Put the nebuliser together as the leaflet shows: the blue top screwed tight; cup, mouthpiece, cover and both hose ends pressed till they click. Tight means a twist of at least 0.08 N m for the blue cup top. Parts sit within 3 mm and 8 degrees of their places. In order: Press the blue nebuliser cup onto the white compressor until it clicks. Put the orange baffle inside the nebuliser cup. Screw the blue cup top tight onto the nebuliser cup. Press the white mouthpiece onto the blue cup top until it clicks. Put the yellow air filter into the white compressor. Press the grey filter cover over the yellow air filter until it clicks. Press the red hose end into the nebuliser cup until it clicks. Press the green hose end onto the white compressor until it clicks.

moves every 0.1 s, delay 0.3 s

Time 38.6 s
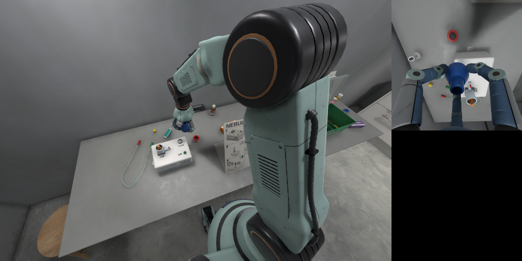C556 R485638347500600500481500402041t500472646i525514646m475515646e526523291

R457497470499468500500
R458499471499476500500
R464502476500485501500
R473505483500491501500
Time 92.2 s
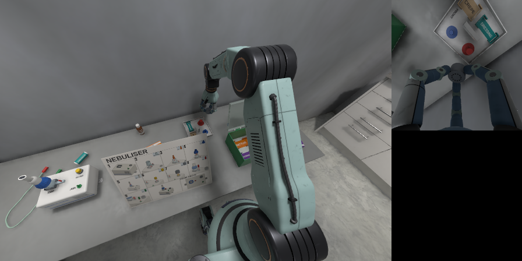C556 R520650390500600500443500582030t500478646i520512646m480511646e536543317

R499500500 B497519500
B497522500
B497524500
B496526500
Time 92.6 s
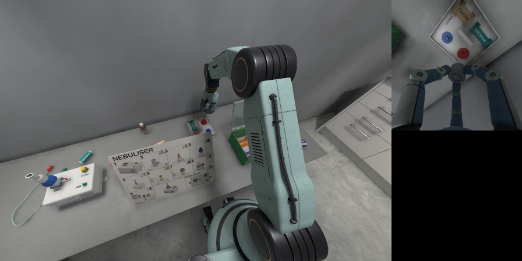C555 R520650390500600500443500582030t500478646i520512646m480511646e536543317

B496528500
B496530500
Rm513493494 B496532500
B495534500
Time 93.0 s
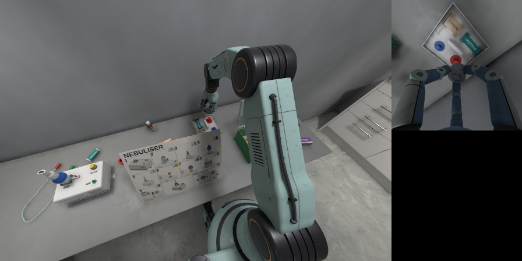C556 R520650390500600500443500582030t500478646i520512646m480511646e537543317

B495535500
B495536500
B495537500
B495537500
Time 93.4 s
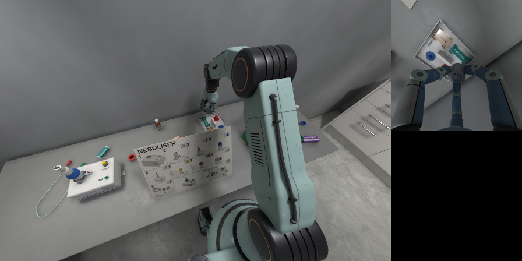C556 R520650390500600500443500582030t500478646i520512646m480512646e536543317

B495538501
B494539501
B494539500
B495540500
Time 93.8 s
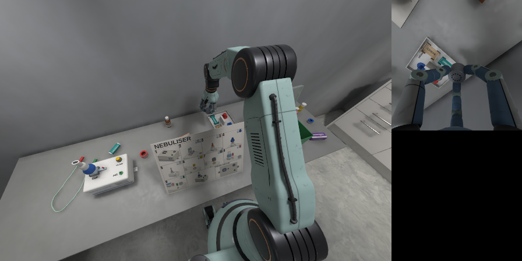C555 R520650390500600500443500582030t500478646i520512646m480512646e537543317

B495540500
B495538500
B495537500
B495537500
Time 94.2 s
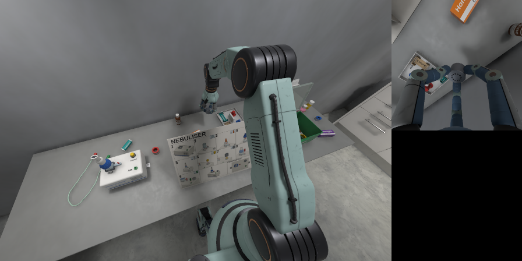C555 R520650390500600500443500582030t500478646i520512646m480512646e536543317

B495537500
B495536500
B495536500
B495533500
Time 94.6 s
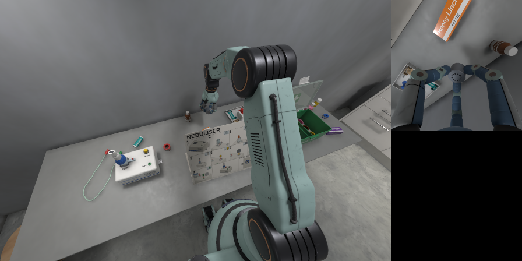C555 R520650390500600500443500582030t500478646i520512646m480512646e536543317

B495532500
B496530500
B496528500
B496526500
